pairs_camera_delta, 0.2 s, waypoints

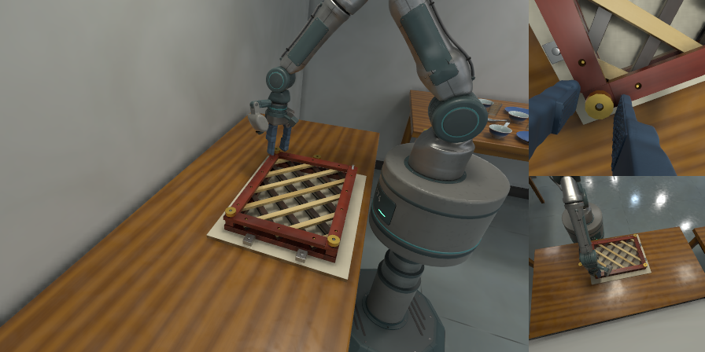R 27 -91 1033, -10 85 51, -84 20 -50, 41. Base. Camera 576, 2 -83 -56

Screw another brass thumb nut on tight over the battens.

position x=+13 y=+4 z=-7 rotation rx=+0.3 ry=-42.4 rz=-28.4 | base forward=+0 left=+0 turn_left=+0.0
